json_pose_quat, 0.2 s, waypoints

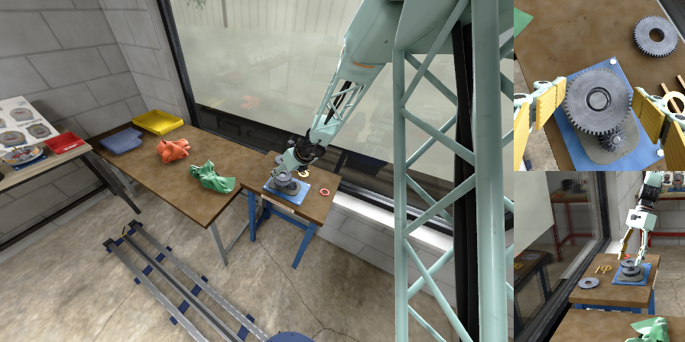R 688 490 945, 26 41 -87, 84 -54 0, 103. Camera 49 254 1595, 61 39 -69, 54 -84 0
{"arm": {"position": [0.688, 0.490, 0.945], "rotation": [0.121, -0.849, -0.465, -0.219], "gripper": 0.103}}

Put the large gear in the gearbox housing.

{"arm": {"position": [0.687, 0.489, 0.924], "rotation": [0.117, -0.850, -0.463, -0.221], "gripper": 0.091}}
